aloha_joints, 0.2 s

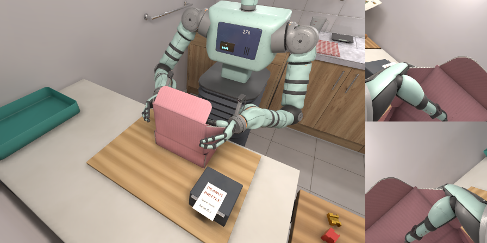R joints 22 28 -28 112 -2 -32 140, 541 -79 179, 49 87 -1, 87 -49 1, 81, tips 13 -10 103, 17 90 104, 3 90 106. L joints 17 17 -18 112 15 -31 111, 542 79 178, 48 -87 0, -87 -48 -1, 81, tips 13 10 103, 18 -89 104, 3 -89 105. Torso joints 286. Base. Camera 940 244 600, -64 -38 -67, -53 85 2
[0.300, 0.297, -0.317, 1.946, 0.267, -0.535, 1.934, 1.00, 0.013, 0.010, 0.103, 0.018, -0.089, 0.104, 0.003, -0.089, 0.105, 0.377, 0.489, -0.481, 1.958, -0.043, -0.564, 2.440, 1.00, 0.013, -0.010, 0.103, 0.017, 0.090, 0.104, 0.003, 0.090, 0.106, 0.286, 0.000, 0.000, 0.000]

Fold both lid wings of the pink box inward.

[0.253, 0.116, -0.284, 1.966, 0.087, -0.604, 1.937, 1.00, 0.013, 0.011, 0.103, 0.018, -0.090, 0.104, 0.003, -0.089, 0.105, 0.331, 0.330, -0.451, 1.972, -0.164, -0.675, 2.436, 1.00, 0.013, -0.010, 0.104, 0.017, 0.090, 0.104, 0.003, 0.089, 0.105, 0.286, 0.000, 0.000, 0.000]
